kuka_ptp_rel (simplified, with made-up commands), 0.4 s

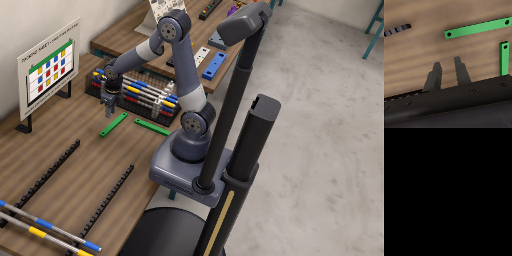R joints 1 32 106 -1 42 -2, 433 -8 960, 0 -1 -100, 2 -100 1, 27. Torso joints 573. Base. Camera -186 1260 2137, 16 -75 -64, -91 -36 21

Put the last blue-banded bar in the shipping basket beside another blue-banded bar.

PTP_REL {A1 -14.72, A2 0.33, A3 -0.62, A4 0.31, A5 0.38, A6 14.52}
